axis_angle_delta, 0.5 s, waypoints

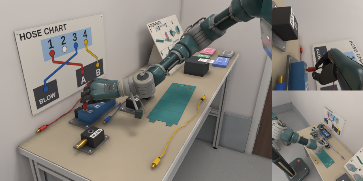R 624 -72 82, 79 -22 -57, 53 73 44, 6, tips 15 32 124, 15 62 126, 6 44 74, -10 40 66, -22 39 60. Base. Camera 232 612 488, 26 -87 -43, -96 -29 0

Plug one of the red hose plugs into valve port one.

position: 0.0 0.0 0.0; gripper: 0.1; thumb: 0.0 0.8 0.0; index: 0.0 -0.1 0.0; middle: 0.0 -0.1 0.0; ring: 0.0 0.0 0.0; little: 0.0 0.0 -0.1
base: 0.0 0.0 0.0
